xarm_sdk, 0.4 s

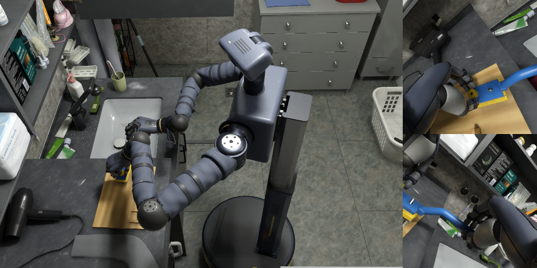R 519 116 1098, 63 14 -77, 73 23 64, 10, tips 16 34 124, 21 59 125, 3 58 124, -13 56 121, -27 57 109. L 494 275 1088, 0 -1 -100, -93 -37 0, 20, tips 15 -30 125, 24 -64 125, 6 -64 126, -10 -40 66, -21 -39 60. Base. Camera -105 980 2323, 22 -60 -77, -95 -30 -3
right.set_servo_cartesian([518.5, 116.2, 1097.7, 140.0, 2.1, 105.5])
right.set_gripper_position(85)
right.move_thumb(15.9, 33.7, 124.1)
right.move_index(20.9, 58.9, 124.7)
right.move_middle(3.3, 57.7, 124.2)
right.move_ring(-12.6, 55.6, 120.9)
right.move_little(-27.5, 56.5, 109.4)
left.set_servo_cartesian([494.4, 275.0, 1087.5, -180.0, -0.5, -68.1])
left.set_gripper_position(173)
left.move_thumb(15.2, -29.7, 124.5)
left.move_index(23.8, -64.4, 125.2)
left.move_middle(6.3, -64.0, 125.6)
left.move_ring(-10.1, -40.3, 66.2)
left.move_little(-21.2, -38.9, 59.8)
base.move(0.0, 0.0, 0.0)

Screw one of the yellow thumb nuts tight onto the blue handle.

right.set_servo_cartesian([518.2, 116.3, 1098.2, 140.0, 2.0, 105.5])
right.set_gripper_position(0)
right.move_thumb(16.7, 48.7, 119.1)
right.move_index(20.7, 51.6, 121.9)
right.move_middle(3.7, 52.7, 122.1)
right.move_ring(-11.8, 54.5, 120.7)
right.move_little(-27.0, 56.9, 109.4)
left.set_servo_cartesian([494.5, 275.3, 1087.3, -180.1, -0.1, -66.1])
left.set_gripper_position(0)
left.move_thumb(16.0, -42.8, 120.9)
left.move_index(22.9, -59.5, 123.4)
left.move_middle(6.4, -57.8, 123.0)
left.move_ring(-10.2, -40.3, 63.2)
left.move_little(-21.2, -38.9, 56.8)
